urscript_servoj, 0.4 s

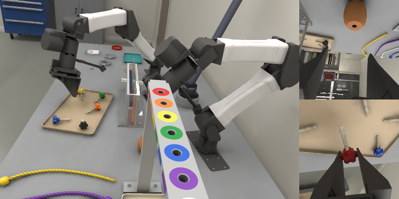R joints 31 51 45 67 84 22, 479 -8 67, 21 25 -95, -19 96 21, 29. L joints 7 -45 138 48 88 -8, 261 274 121, 62 -11 -77, 25 97 6, 75. Camera 471 832 510, -29 -83 -48, -96 28 11
servoj([0.5425, 0.8851, 0.7780, 1.1656, 1.4663, 0.3884]) # right
rq_move(158) # right
servoj([0.1307, -0.7864, 2.4121, 0.8298, 1.5403, -0.1354]) # left
rq_move(0) # left

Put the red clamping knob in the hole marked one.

servoj([0.5268, 0.8448, 0.8294, 1.1918, 1.5127, 0.6282]) # right
rq_move(175) # right
